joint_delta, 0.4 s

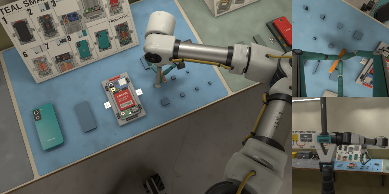R joints 74 62 -84 114 81 -88 -33, 499 -314 15, -9 -1 -100, 9 100 -2, 9, tips 0 -11 166, 9 6 167, -10 6 167. Torso joints 359. Base. Camera 115 -80 993, 33 -14 -93, -42 -91 -1

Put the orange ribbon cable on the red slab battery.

R496414478598440494660498t500501500i499499499m501499499 B500500500
